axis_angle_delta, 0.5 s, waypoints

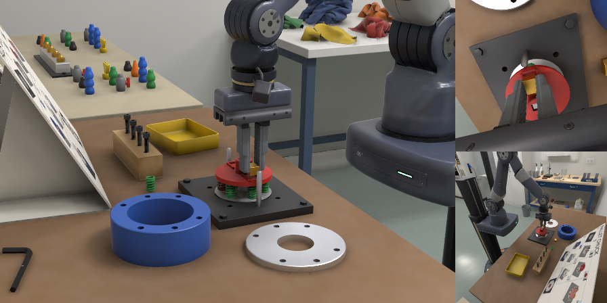R 452 32 935, 0 0 -100, 99 -13 0, 15. Base. Camera 1043 947 1329, -48 -81 -33, -86 51 0

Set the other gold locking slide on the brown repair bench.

position: -3.4 -4.4 3.3; gripper: 0.0
base: 0.0 0.0 0.0
